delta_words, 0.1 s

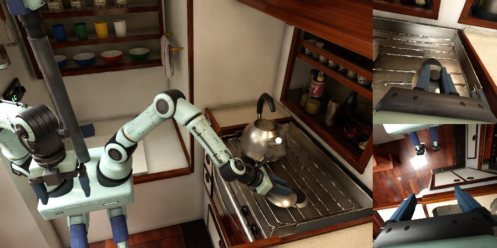R -324 530 469, 0 100 0, 97 0 23, 94. L 325 702 636, 86 50 10, 11 1 -99, 26. Camera 771, -1 56 83, 100 2 0

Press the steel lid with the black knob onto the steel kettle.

R right 0 L left 10 up 33 away 8 tipaway 0 close 26
